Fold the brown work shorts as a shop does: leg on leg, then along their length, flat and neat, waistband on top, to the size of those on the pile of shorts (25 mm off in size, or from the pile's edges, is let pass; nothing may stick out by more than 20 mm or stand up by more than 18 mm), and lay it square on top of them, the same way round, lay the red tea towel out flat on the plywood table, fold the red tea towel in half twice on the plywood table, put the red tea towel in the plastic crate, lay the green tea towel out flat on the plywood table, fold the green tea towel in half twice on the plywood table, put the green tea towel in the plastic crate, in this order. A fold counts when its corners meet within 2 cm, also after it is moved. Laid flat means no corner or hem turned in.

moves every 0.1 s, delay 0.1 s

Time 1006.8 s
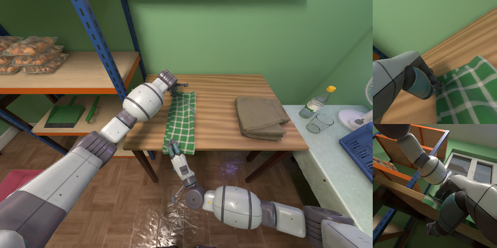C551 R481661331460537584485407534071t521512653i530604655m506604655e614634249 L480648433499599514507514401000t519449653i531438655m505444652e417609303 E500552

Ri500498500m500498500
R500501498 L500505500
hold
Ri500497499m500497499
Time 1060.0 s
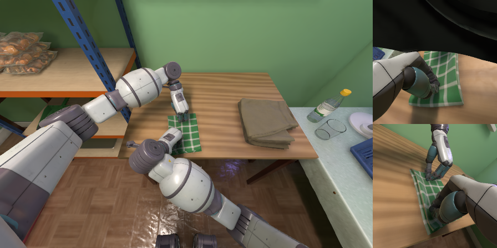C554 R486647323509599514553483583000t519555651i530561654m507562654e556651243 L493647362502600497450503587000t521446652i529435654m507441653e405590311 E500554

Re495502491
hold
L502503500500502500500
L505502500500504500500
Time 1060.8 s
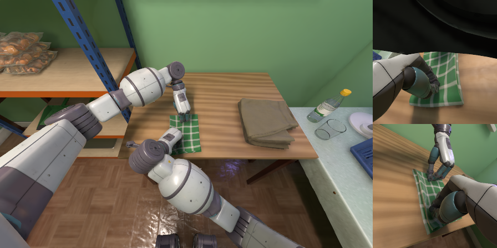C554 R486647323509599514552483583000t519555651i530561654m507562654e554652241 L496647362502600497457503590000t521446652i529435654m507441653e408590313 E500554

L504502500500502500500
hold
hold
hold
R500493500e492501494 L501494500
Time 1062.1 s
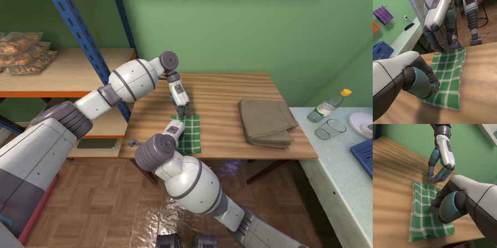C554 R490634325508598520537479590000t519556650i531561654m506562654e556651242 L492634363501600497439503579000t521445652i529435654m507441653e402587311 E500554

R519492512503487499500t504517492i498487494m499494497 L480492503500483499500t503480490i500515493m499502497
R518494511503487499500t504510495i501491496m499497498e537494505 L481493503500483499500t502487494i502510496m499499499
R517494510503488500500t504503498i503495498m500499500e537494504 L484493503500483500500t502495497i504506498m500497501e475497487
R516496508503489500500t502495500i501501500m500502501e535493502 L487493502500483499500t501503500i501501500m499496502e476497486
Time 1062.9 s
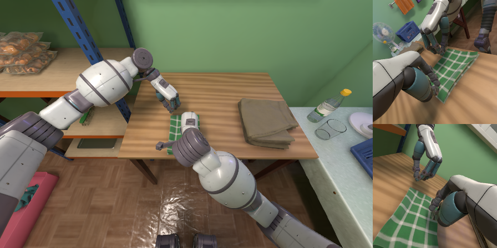C554 R503629333502596529507471595000t519549651i532565655m505565655e583647244 L480628364506600498409506542000t520450651i531433654m504436654e382586299 E500554

R513497506503491501500t504525490i498483492m501491495 L490495498500484497500t504475490i499517493m502508496
R512497506503491501500t505530486i498479490m501489494 L490495497500484497500t504470486i498520490m502510494
R512497506503491500500t503520491i497485493m501494496 L489495497500483497500t503479490i498515493m501506496
R512497505503490500500t503511495i499490496m501497499 L490495496500483496500t502487494i498510496m500504498
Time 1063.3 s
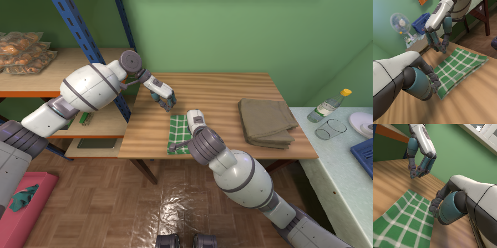C554 R508628336497594533495467594000t517557649i529563654m503562653e596644243 L476625364510600500402509520000t520444649i531436653m505439653e373587291 E500554

R512497505503490501500t503504498i502494498m502499500e535484497 L490496495500483496500t501495497i499505498m500501500e478497477
R511498504503491501500t501496501i498501501m501501501e535483496 L491497494500484497500t500502500i499500500m500499501
R511498505503491501500t500492502i499504502m500503501e533483496 L492496494500484497500t500507502i500497502m500497502
R511499504503491501500t500493502 L492497494500483497500
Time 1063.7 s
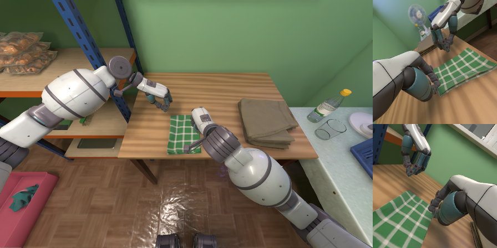C554 R512627338492593536483463591000t519554649i533563655m505563654e609638242 L472624362513599502401514496000t520446650i532434654m505438653e365586282 E500554

R511498504503491501500 L492497493500483497500i500499500m500498501
R510498503503491500500t501503499i499496498m500498499 L493498492500483497500t501489496i499509496m501504498
R510499503503490500500t503518494i498487494m501493497 L494498492500484497500t503475490i498517492m501508496
R509500503503491501500t505530487i498480489m502489494 L495499493500485497500t504470486i498520490m501510494
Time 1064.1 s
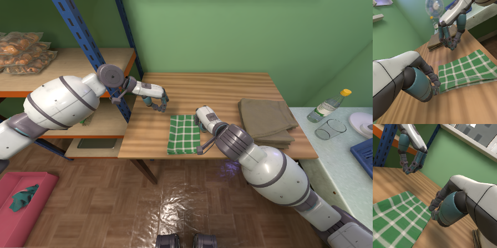C554 R516626340487591538471460587000t519551650i532563654m504564654e621631240 L469622359516599506405517472000t520447650i531436654m505437654e357585273 E500554

R508500503503492501500t504526488i498483491m501491495 L496499493501486497500t504479490i499514493m501507496
R506500501502494501500t504517493i502487494m501495497 L497500494501489498500t504487494i502510496m501504498
R504500501501496500500t505509496i506491497m501497499 L498500495500493498500t504494497i504506498m501501499
Rt504502499i506496499m501500500 L499500498500496499500t501502501i499499501m501499501
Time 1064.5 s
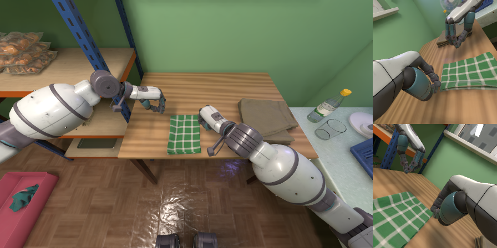C554 R519626341482590540463456582000t518555649i530563654m504563653e631624239 L468622357518598509412520456000t520444649i533436653m504438653e352584266 E500554

R501500501500499500500t501494501i499503501m500502501 Lt500508502i499496502m500498501
Rt500493502i499504502m500502501 Lm500498501
hold
Rt501502500i499497499m500499500 Lt501494498i499505498m501502499 B499500500
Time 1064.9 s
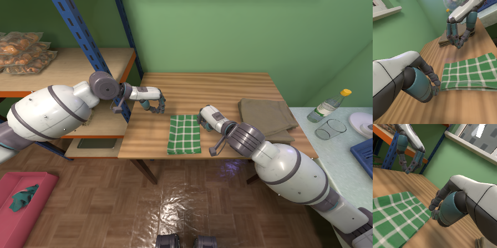C554 R519626341482590540462456581000t519550650i532566655m505565655e633622239 L468622356518598510414521454000t520451651i532432655m505436655e351584264 E500554

Rt503518494i498486494m501494497 Lt503480493i499514494m501507497 B490500500
Rt505530487i498479489m501489494 Lt505469486i498521489m501511494 B475500500
Rt504525488i498482491m501491495 Lt500511503i499498501m500498501 B460500500
Rt504516493i502487494m501495497 Lt501510503i502498502 B452500501
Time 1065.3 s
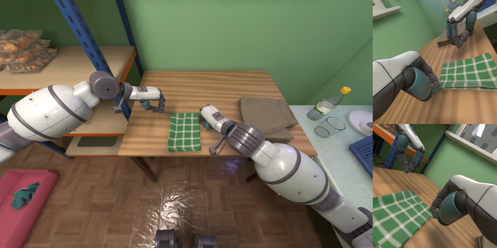C554 R519626340482590539462457582000t516555649i525564654m504562653e633622238 L468623356518598509414520454000t517445649i525434654m504438653e351583264 E500554

R500497495t505509496i506491497m502497499 Li506498502m501497502 B453500501
Rt504502499i506496499m501500500 Li502500501m500498501 B465500501
Rt501494501i500502501m500502501 Li500501500m500499500 B483500500
Rt500492502i499504502m500502501 Lt501500501
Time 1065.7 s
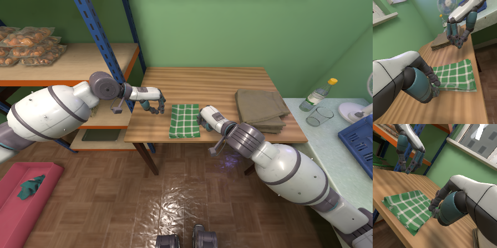C553 R519625342482590540462456581000t519554649i533563654m505563654e633623242 L468621357518598511414521454000t520454652i531433656m505435655e351584268 E500554

Li500501499
Rt501501500i499498499m501499500 Lt501499501i500501499
Rt503517494i499487494m501494497 Lt500497501m500501500
Rt505530488i498479490m501490495 Lt500497500
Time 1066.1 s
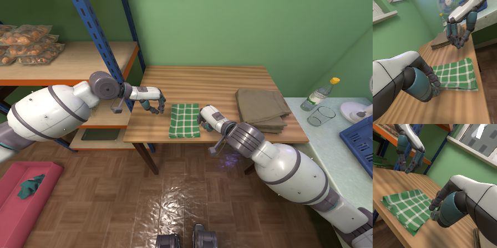C554 R519626341482590539462457582000t519550650i531564655m505564655e632622238 L468622356518598510414521454000t521454653i531435655m505435655e351584264 E500554

Rt504527488m501491495 Lt500496500
Rt504518492i502487494m501495497 Lt502488496i499509497m501504498
Rt505510495i506491496m501497498 Lt504476490i498517493m501508495
Rt504503499i505496499m500500499 Lt504471487i498521491m501510495
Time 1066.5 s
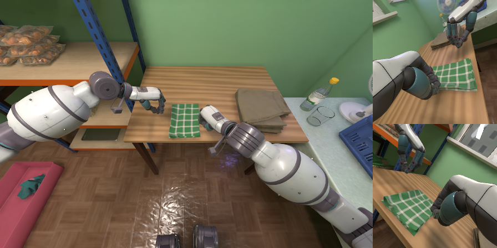C554 R519626341482590540462456581000t518555649i530563654m505562654e632622238 L468622356518598510414521454000t521449652i530436654m506437654e351584264 E500554

Rt501495501i500503501m500502501 Lt503480491i499515493m501505497
Rt500493502i499504502m500502501 Lt503488495i500510496m500502499e502505499
Lt501496497i500504498m500499500e506515497
Rt501501500i499498499m500499500 Lt500503500i500499500m499497501e510524495
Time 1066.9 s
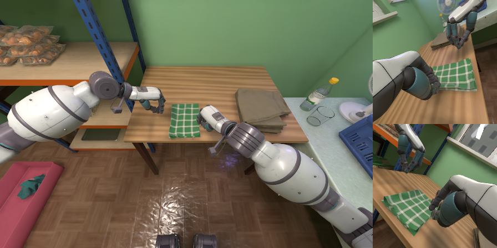C554 R519626341482590540462456581000t519550650i532566655m505564654e632622239 L468622356518598510414521454000t520448652i531437654m506439653e352584264 E500554

Rt503517494i499487494m501494497 Li500499500e513527494
Rt504529488i498480490m501490495 Le515528494
Ri497482491 L501500500e517529494
Rt503515493i495491496m501495497 Lt502489496i500508497m501504498e518530494
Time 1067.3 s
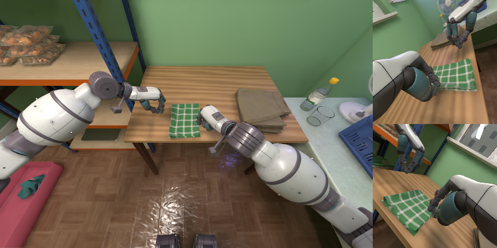C554 R519626341482590540462456581000t520560647i535557651m504561653e633622239 L467622356519598510414521454000t520451652i531435654m505436654e356595262 E500554

Rt501503499i497499500m502497499 Lt504476490i499516493m501508496e520530495
Rt502496501i501501501m502499500 Lt504472487i498519491m501510495e522530495
Rt500489503i501505503m501501501 Lt503480491i498513494m501506497e524530495
Rt499486503i501507503m500502501 Lt502489495i500508497m501503499e525529495
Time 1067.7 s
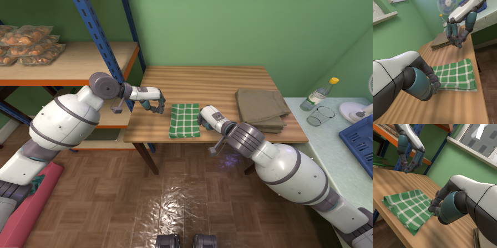C554 R519626341482590540462456581000t519561647i533559653m505563654e633622239 L468622356519598510414521454000t519446650i529437654m505439653e364607259 E500554

Rt498487503 Lt502496498i502504499m500501500e527529496
Rt498487503 Lt500504500i499498501m500498501e529529497
R500500498501500500500t498484504i502511504m498507503 L500500496501499500500t500507501i499495502m499494502
R501500495502500501500t498471505i503526506m498522505 L500500490502497498500t500522503i501480503m499480503
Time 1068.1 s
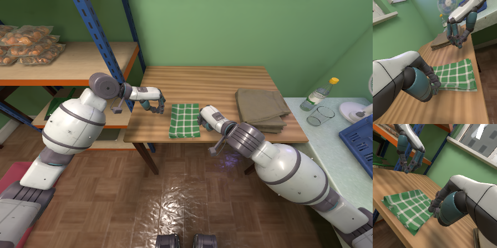C554 R519626341482590540462456581000t519558646i532560654m505562653e633622238 L468622356519598510414522454000t520449650i532436655m505437654e375619257 E500554

R501500490503500502500t498460503i504540504m497533503 L498500482504493497500t500537503i501463502m500469502
R501500487505500502500t500462501i500531500m500532500 L498501475505490495500t500536501i500463500m501468500
R501501485506500502500t501475501i498523499m502518498 L499501472506489494500i498476498m501480499
R501502485506500503500t502489501i497515498m503513498 L500501472507489493500t501510500m500487499
